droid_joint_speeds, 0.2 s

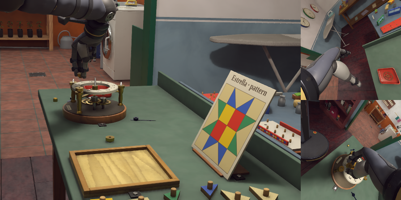R joints 84 84 -93 108 122 -67 -73, 400 -339 947, 0 0 -100, 5 100 0, 15, tips 15 32 124, 24 62 125, 6 61 125, -10 43 56, -22 42 51. L joints 84 6 -61 78 42 -98 57, 631 -25 1109, 0 0 -100, -100 0 0, 96, tips 15 12 123, 21 -106 124, 4 -106 125, -13 -107 122, -28 -104 102. Torso joints 697. Base. Camera -137 -1465 1230, 55 79 -28, 83 -56 5

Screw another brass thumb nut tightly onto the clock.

[0.09, -0.73, 0.01, -0.42, 0.15, -1.01, -1.26, 1.00, 0.000, 0.000, 0.000, 0.000, 0.000, 0.000, 0.000, 0.000, 0.000, 0.000, 0.000, 0.000, 0.000, 0.000, 0.000, 0.01, 0.00, 0.00, -0.01, 0.00, 0.00, 0.00, 0.00, 0.000, 0.000, 0.000, 0.000, 0.000, 0.000, 0.000, 0.000, 0.000, 0.000, 0.000, 0.000, 0.000, 0.000, 0.000, -0.004, 0.000, 0.000, 0.00]
